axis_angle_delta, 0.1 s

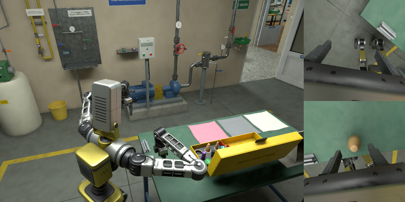R 286 -197 106, 6 -4 -100, -53 -85 0, 67. L 390 221 252, 0 0 -100, -21 -98 0, 110. Base. Camera -441 -740 1037, 66 57 -49, 64 -77 -2

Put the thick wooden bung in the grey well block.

right position: 0.0 0.0 -1.3; gripper: 6.2
left position: 0.0 0.0 0.0
base: 0.0 0.0 0.0
